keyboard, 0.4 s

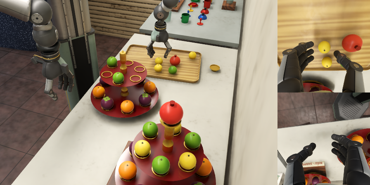R -297 600 745, 0 100 1, 37 0 93, 44, tips 0 -31 145, 23 29 146, 0 30 146, -23 29 146. L 109 717 1214, 0 100 -1, 94 0 -33, 56, tips 0 38 145, 23 -35 146, 0 -36 147, -23 -35 146. Base. Camera 1585, 0 63 78, 100 0 0

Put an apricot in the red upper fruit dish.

L> d1 f34 s3 x11 thumb 0 -7 0 index 0 7 0 middle 0 7 0 ring 0 7 0
